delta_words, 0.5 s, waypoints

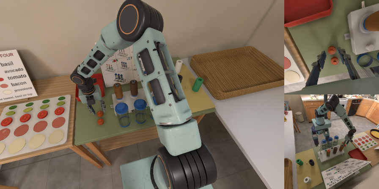R -257 666 410, 0 100 -1, 97 0 26, 49. Base. Head -15 52. Camera 714, 0 78 62, 100 0 0

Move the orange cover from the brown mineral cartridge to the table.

R right 30 up 110 away 10 tipaway 0 open 3 B500500500 E500500
